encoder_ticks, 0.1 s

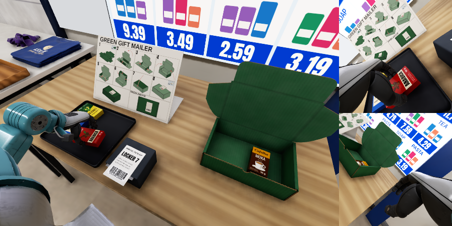R joints -5 59 16 125 66 -48 -3, 478 -339 145, 31 14 -94, 85 40 34, 42, tips 15 18 124, 21 75 126, 4 75 125. L joints -28 28 49 131 44 -74 9, 303 501 60, 0 0 -100, -93 -36 0, 53, tips 15 -13 124, 21 -81 126, 4 -81 125. Torso joints 236. Base. Head 34 45. Camera 165 46 542, 59 40 -70, 56 -83 0
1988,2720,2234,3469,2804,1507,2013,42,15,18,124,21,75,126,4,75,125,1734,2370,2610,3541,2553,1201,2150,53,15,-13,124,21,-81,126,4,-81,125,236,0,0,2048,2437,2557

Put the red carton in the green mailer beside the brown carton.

1988,2720,2234,3469,2804,1507,2013,42,15,18,124,21,75,125,4,75,125,1758,2434,2605,3575,2601,1150,2165,38,15,-23,123,21,-76,125,5,-75,124,236,0,0,2048,2437,2557
